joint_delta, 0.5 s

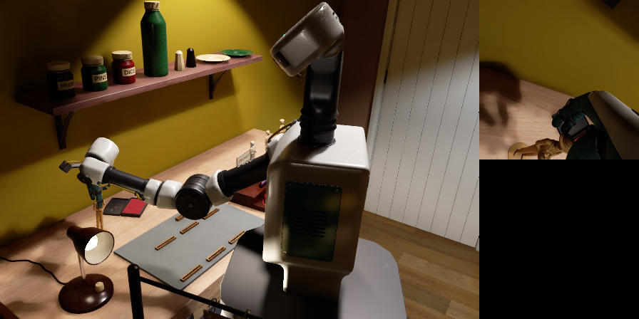R joints 51 1 52 -25 -78 46, 664 -309 1006, -2 1 -100, 69 -72 -2, 45, tips 15 17 124, 23 77 126, 6 77 126, -10 40 66, -21 39 60. Torso joints 433. Base. Camera -19 712 1684, 19 -89 -42, -97 -22 2

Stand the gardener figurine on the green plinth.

R496500497499507502494t500505500i500494500m500495500r500500500l500501500 B500500500
